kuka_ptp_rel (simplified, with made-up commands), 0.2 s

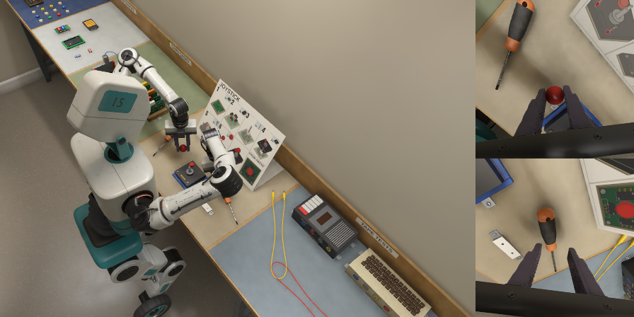R joints 124 21 -121 109 -72 88 14, 410 -183 68, 4 -41 -91, 86 -44 24, 50. L joints 117 32 -106 118 -71 79 143, 361 99 69, 0 0 -100, 88 -48 0, 33. Torso joints 287. Base. Camera -99 -915 1483, 36 48 -80, 83 -55 5

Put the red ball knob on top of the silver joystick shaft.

R: PTP_REL {A1 5.45, A2 7.38, A3 -1.06, A4 8.40, A5 -3.41, A6 -5.62, A7 12.14}
L: PTP_REL {A1 2.39, A2 -3.46, A3 3.90, A4 -2.64, A5 4.43, A6 2.85, A7 -1.60}
L: GRIP(26.0)
SET_torso({t1 1.9})
